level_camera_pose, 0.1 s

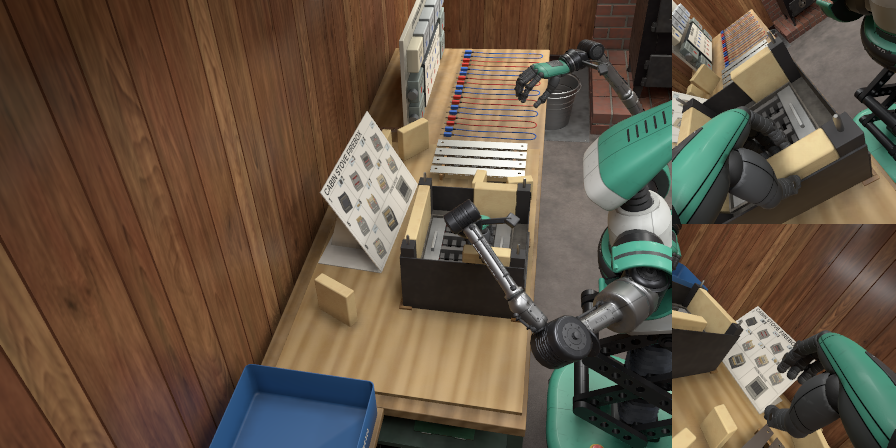R 448 1045 1762, -54 82 -20, -77 -58 -27, 41, tips 15 19 124, 21 75 126, 4 75 125, -13 75 122, -28 77 109. L 236 1144 1242, 13 99 -4, -28 0 -96, 26, tips 15 -27 124, 21 -68 125, 4 -68 125, -12 -68 121, -27 -67 109. Base. Camera 1360, -7 63 77, 99 11 0
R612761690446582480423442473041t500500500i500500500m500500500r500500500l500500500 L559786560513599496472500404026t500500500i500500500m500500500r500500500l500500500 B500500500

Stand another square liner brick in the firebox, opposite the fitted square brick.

L559787560513599496472500404012t500473490i500514496m501507498r500504499l499501500
